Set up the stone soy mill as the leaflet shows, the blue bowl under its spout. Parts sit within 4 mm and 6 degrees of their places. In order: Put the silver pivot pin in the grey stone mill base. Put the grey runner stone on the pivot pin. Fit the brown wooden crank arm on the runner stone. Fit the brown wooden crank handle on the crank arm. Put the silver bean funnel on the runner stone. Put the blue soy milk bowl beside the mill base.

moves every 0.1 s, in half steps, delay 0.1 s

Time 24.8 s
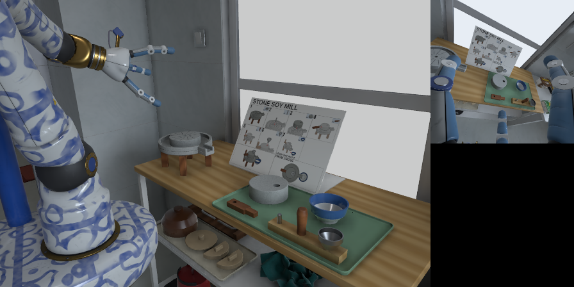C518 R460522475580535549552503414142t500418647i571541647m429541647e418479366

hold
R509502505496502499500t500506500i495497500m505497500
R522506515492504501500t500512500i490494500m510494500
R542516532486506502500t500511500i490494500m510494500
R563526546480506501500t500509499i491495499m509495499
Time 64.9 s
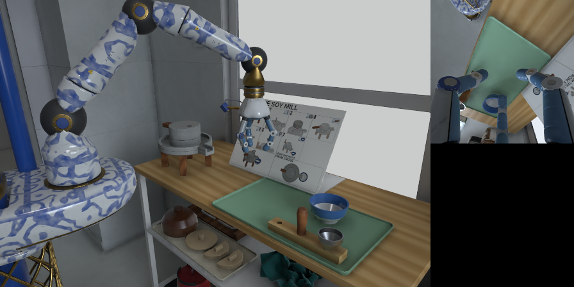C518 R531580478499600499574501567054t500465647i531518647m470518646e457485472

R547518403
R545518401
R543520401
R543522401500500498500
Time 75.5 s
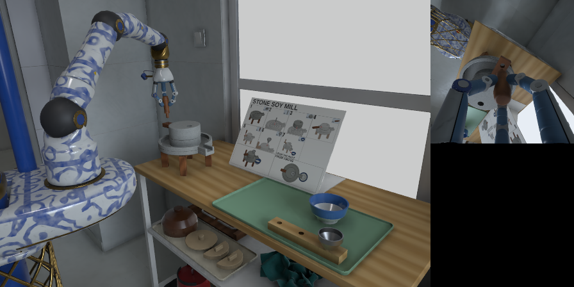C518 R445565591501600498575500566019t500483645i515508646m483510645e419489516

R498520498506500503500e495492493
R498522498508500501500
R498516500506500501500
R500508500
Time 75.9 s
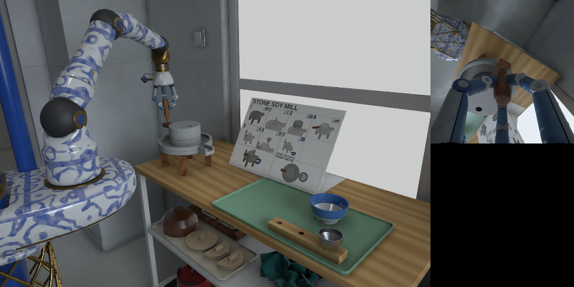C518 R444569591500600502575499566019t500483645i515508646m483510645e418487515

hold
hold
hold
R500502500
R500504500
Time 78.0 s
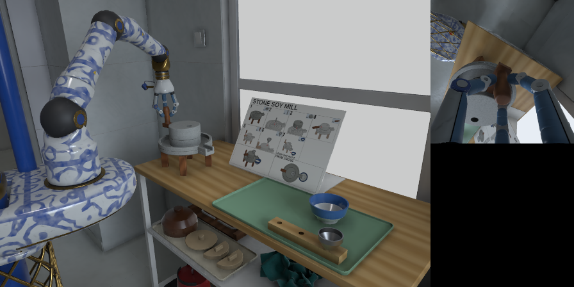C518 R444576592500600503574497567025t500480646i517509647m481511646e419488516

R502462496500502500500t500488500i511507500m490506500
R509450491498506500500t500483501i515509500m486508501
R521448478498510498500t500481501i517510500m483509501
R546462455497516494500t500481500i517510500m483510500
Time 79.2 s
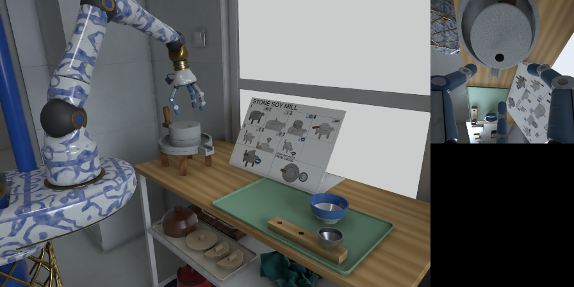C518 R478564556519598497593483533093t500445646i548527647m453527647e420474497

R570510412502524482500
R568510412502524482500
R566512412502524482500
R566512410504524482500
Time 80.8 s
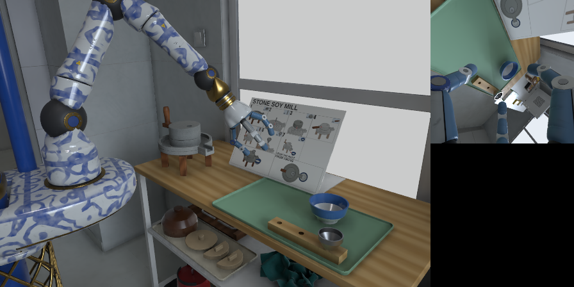C518 R535578477563577490568439459093t500445646i548528647m453527647e436475486

R556524406517522478500
R555526402519524480500
R553526402519524480500
R553526402519524480500
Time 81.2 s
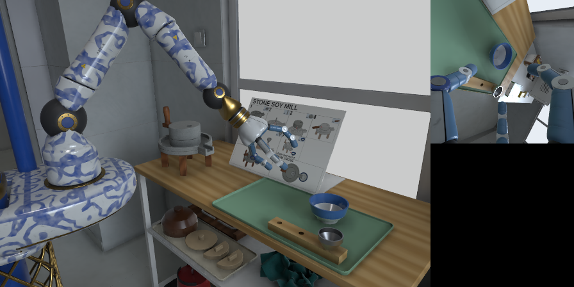C518 R549584454573568487548437439093t500445646i548528647m453527647e449480478

R553528404521524478500
R551532404523524479500
R547534403523524481500
R546536405525526481500
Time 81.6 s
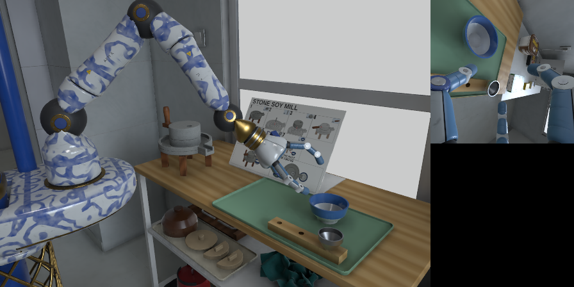C518 R559589436578560484529442424093t500445646i548528647m453527647e461489466

R544540407524526483500e548554438
R539544416524524483500e544556441
R531548431522520485500e539556449
R517548458515514490500e530548468
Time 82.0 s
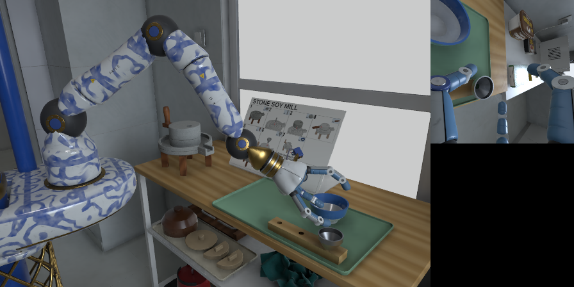C518 R567598418582554480509455411093t500445646i548528647m453527647e471500453

R508542485509506495500e522538487
R502524498e512522498
Re504508501
hold
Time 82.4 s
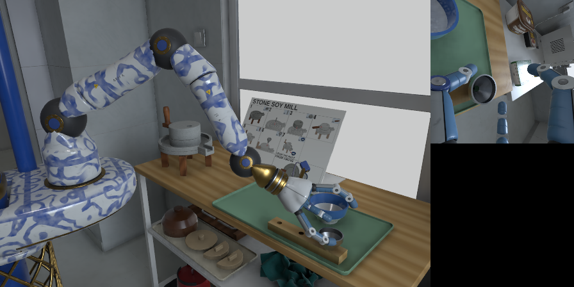C518 R568604416582553480505458409093t500445646i548528647m453527647e473505452

hold
R502514500
R502526500498500500500
R502530500
R502526502
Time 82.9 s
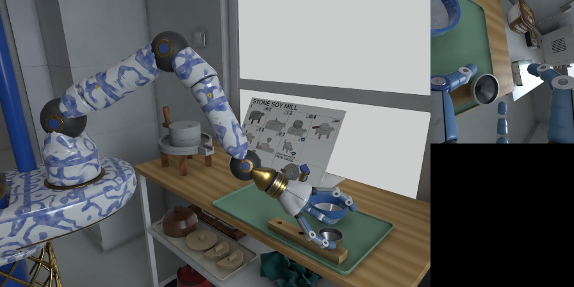C518 R568607416582553480505457410093t500445646i548528647m453527647e475509452

R500516500
hold
hold
hold
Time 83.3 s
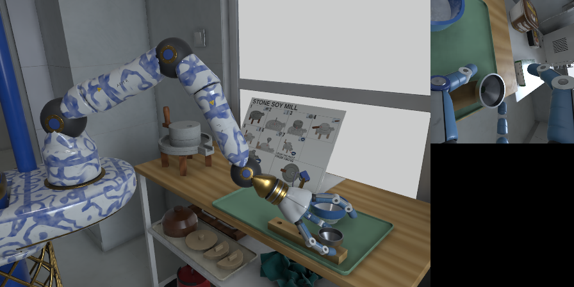C518 R568610416582553480505457410093t500445646i548528647m453527647e476510452

Rt500514500m511493500
hold
Rm511494500
Rm510495500
Rt500501500m509495500
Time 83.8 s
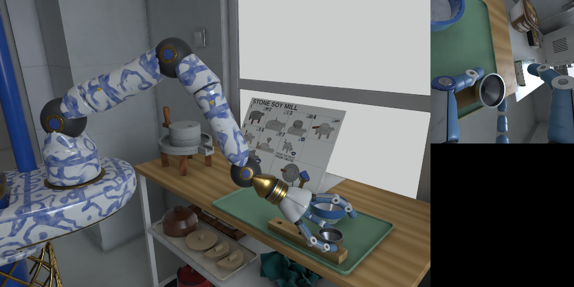C518 R568610416582553480505457410076t500458647i548528647m463521647e476510452

Rm509495499
Rt500502500m510493498
Rt500504500m509493498
Rt500506499
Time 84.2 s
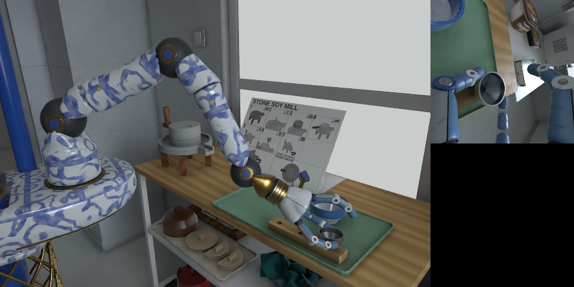C518 R568610416582553480505457410073t500456647i548528647m470519647e476510452

Rt500508499
Rt500510498
Rt500512498
R500496500
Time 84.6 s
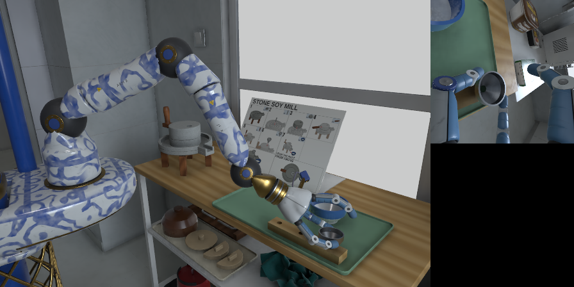C518 R568610416582553480505457410072t500458647i548528647m471520647e476510452

R500480500
R500460500
R499446506500498500500
R498440518502494500500
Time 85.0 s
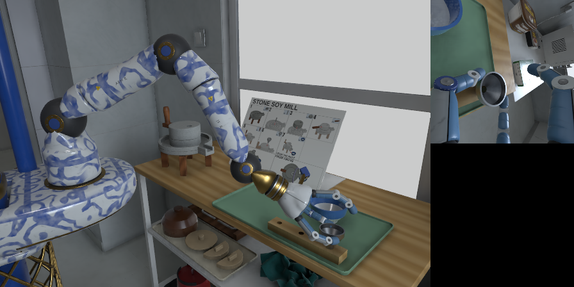C518 R568603416582553480506457410071t500460647i548528647m471521648e473505452

R492442547502488502500
R488444575502484502500
R482450592502482502500
R479456600504480502500
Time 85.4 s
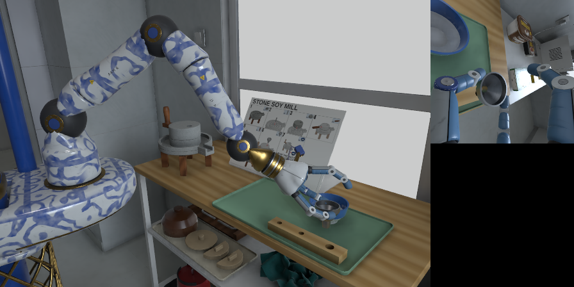C518 R566592428583554488514458410071t500460647i548528647m471522648e466493454

R473460601503480504500
R471462601503478504500
R467464601504478502500e461460523
R465466600504480502500e460464525
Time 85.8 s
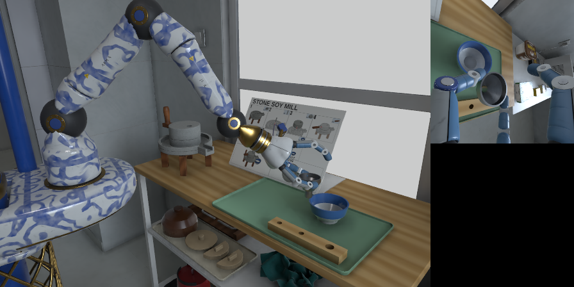C518 R560584449583556501528461412071t500460647i548528647m471522648e457484459

R461468600502480502500
R459470600504480502500
R455470599503478504500
R453472599503478504500
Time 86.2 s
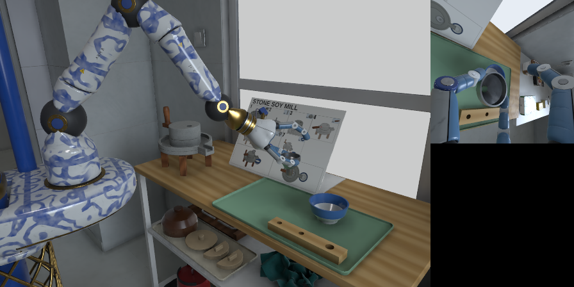C518 R551577471581557514541463417071t500460647i548528647m471522648e448477463

R452472595504480502500
R449472596504480502500
R446474594502478502500
R442476591501478504500
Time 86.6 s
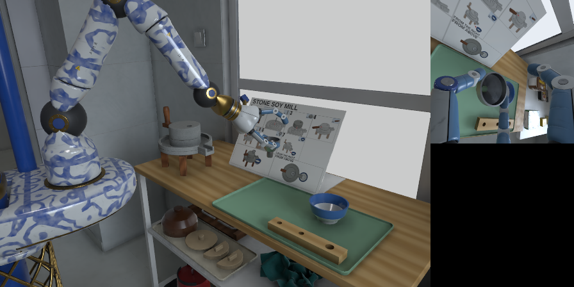C518 R540571491577558527553465423071t500460647i548528647m471522648e439472465

R440476591503480504500
R440476591504480502500
R436476589504480502500
R435478586504480502500
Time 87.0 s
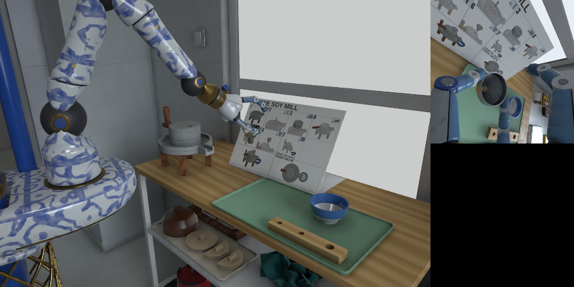C518 R527566511571559539565467431071t500460647i548528647m471522648e431468467

R431480584503478504500
R431480584503478504500
R427480581504480502500
R425484581504480502500
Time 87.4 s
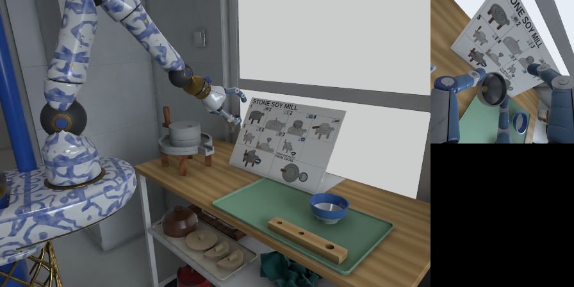C518 R510561531562559551576471442071t500460647i548528647m471522648e423465467

R423486581502478502500
R422486577502480502500
R420488574503480504500
R418490574503480504500
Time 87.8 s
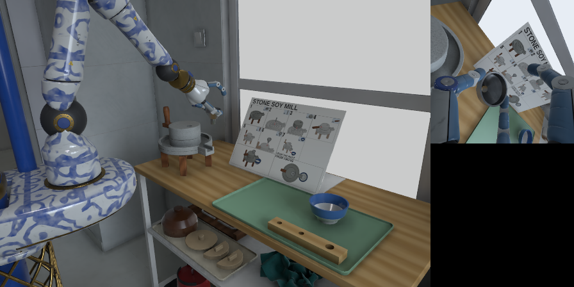C518 R492558548553560561584473453071t500460647i548528647m471522648e417464468

R419498568504480502500
R421504563504480502500
R439516553502482502500
R465528538502488502500
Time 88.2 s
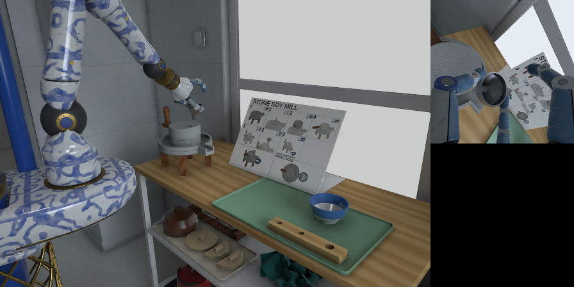C518 R476559561543559568590475465071t500460647i548528647m471522648e416464471

R489532521502494502500
R503526506
R504512501500498500500
R502504500
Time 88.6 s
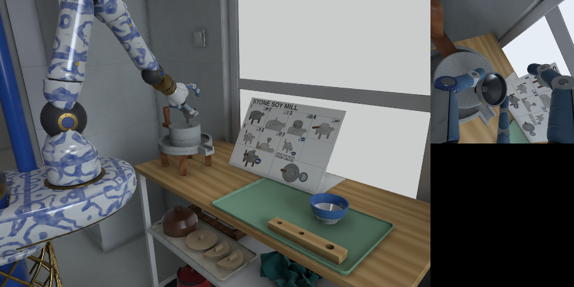C518 R475564564540559570591476467071t500460647i548528647m471522648e420466474

hold
hold
R500502500498500500500
R500504500496500501500
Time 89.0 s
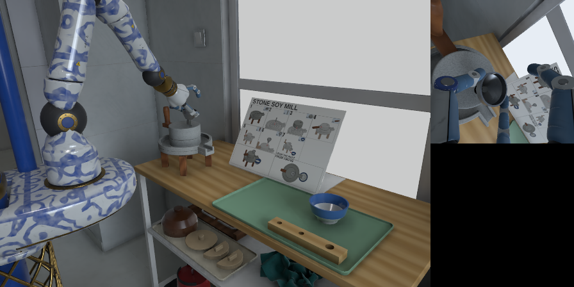C518 R475564564540560569591476468071t500460647i548528647m471522648e420466475

R502506502
R504506502
R504508501
R504506501e501502510
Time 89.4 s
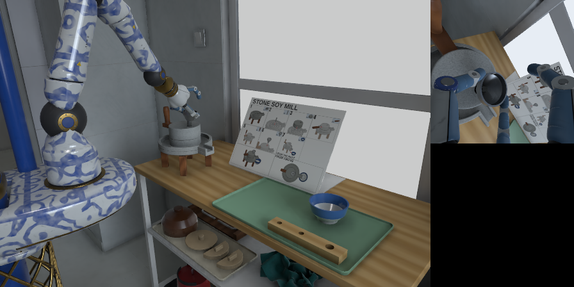C518 R475566564540561569592476468071t500460647i548528647m471522648e422467475

R502506500500500498500
R498506500501500496500
R492510499501500490500
R490514499502500484500
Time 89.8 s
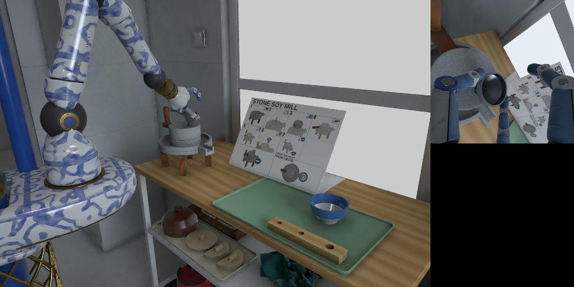C518 R475568564542559569591473468071t500460647i548528647m471522648e421467478

R488516498502500484500
R490516499500500486500
R494510499499500490500
R496506498
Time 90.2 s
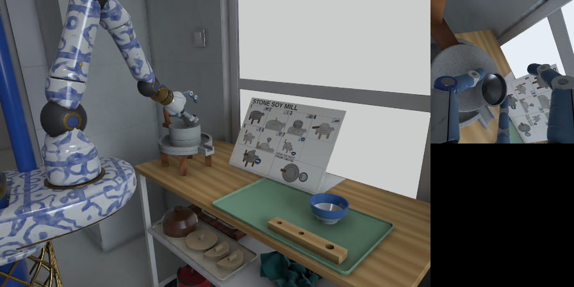C518 R473571564548554569588464468071t500460647i548528647m471522648e421468482

R498504498
hold
hold
hold
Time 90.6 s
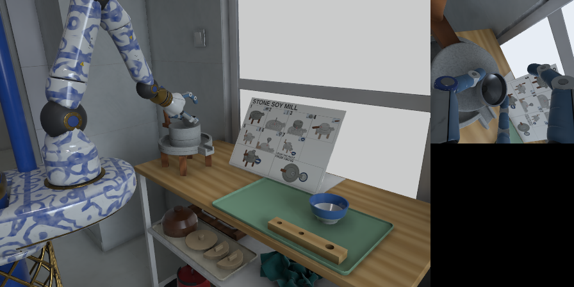C518 R473571564548554569587464468071t500460647i548528647m471522648e421468483

R500498500t500499500m505493499
R500496500500498500500m502498500
Rm499500500
R500498500500502500500t500501500i501501500m498502500
R500500500t500500499i502501500m497502500
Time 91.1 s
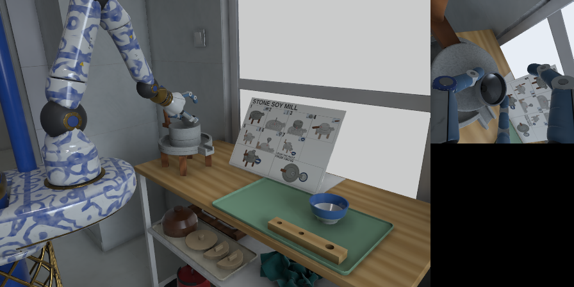C518 R473571564548554569587464468074t500457647i548528647m470522648e421468482

Rt500499500i503502500
Rt500493500i506503500m494502499
R500496500t500488500i510506500m485506499
R500480500t500484500i513508500m480508499
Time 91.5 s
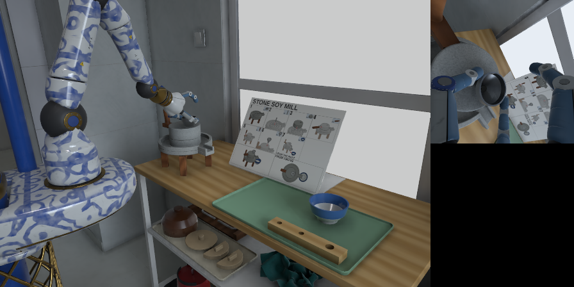C518 R473571564548554569587464468087t500451647i554531647m464525647e421468482

R502462496t500482500i515509500m479509499
R514448486500504500500t500482500i513507499m481509499
R530444470500510500500t500482500m483508500
R551458448500516500500t500483500m484508500
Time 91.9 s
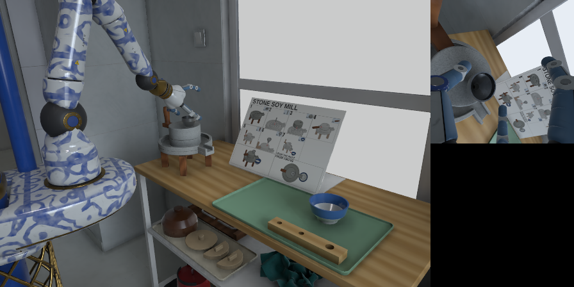C518 R478560559551554567586464464136t500426647i570540646m436537647e415465475

R567476430500518500500t500488499i501501500
R577492421498518500500t500495499
R579500419498520500500t500499500
R577506419498520498500
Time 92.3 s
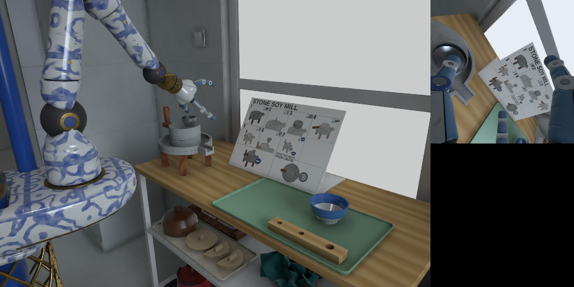C518 R492558545559554560581463454142t500418646i571541646m429541647e415464470

R577510421498520498500
R577514421498520500500
R577516421498518500500
R577518419498518500500
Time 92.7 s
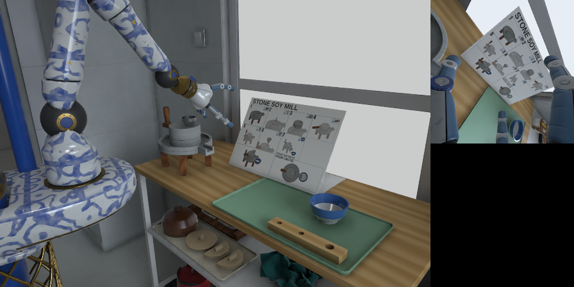C518 R509561528566555551574462444142t500418647i571541646m429541647e421465469

R577520419498520500500
R577522421498520498500
R574524423498520498500
R575526421498520500500
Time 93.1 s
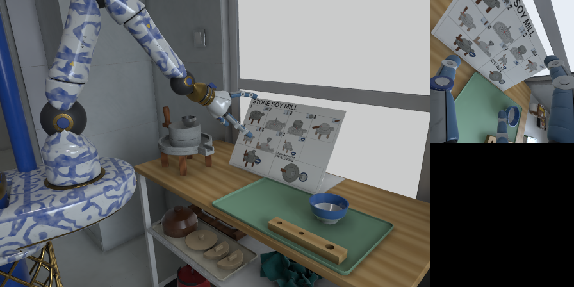C518 R526566511573555541565461435142t500418647i571541646m429541647e431468469

R576526423498520500500e550524504
R574528423498518498500e552528505
R574528425498518498500
R574530423498520500500
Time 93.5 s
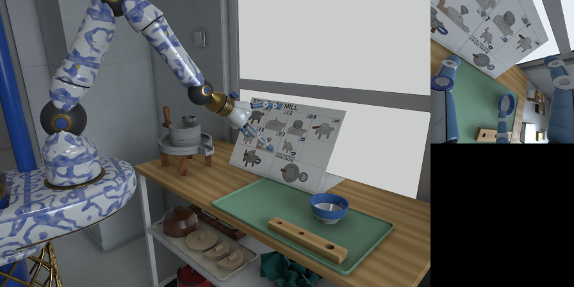C518 R542572494578555530556461427142t500418647i571541646m429541647e443474468

R574532423498520500500
R572534425498520498500
R572536427498520498500
R572538427498518498500
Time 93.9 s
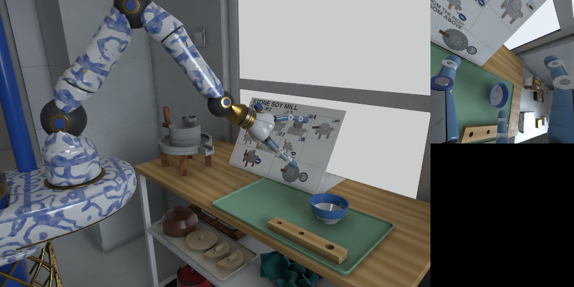C518 R558580478581555518545460420142t500418647i571541646m429541647e455483466

R572540427500518498500
R572544428500520500500
R569548432498520500500e554564505
R560556439498518498500
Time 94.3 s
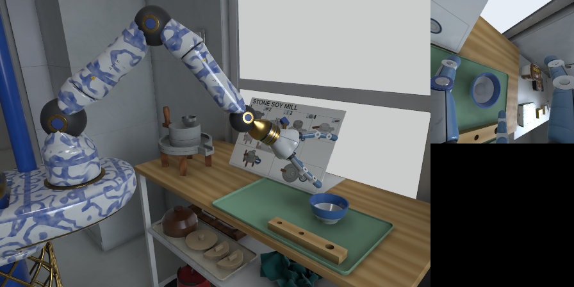C518 R574589462583555507534459415142t500418647i571541646m429541647e467495464

R548558452498516498500
R530552472498510498500
R511542493498506498500
R500524502
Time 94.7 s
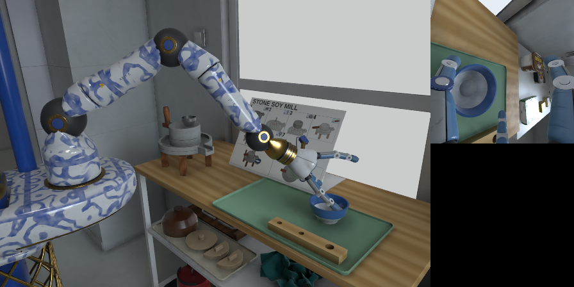C518 R581600455584555499527458413142t500418647i571541646m429541647e474506465

hold
R500500502500500500500
hold
R502502502
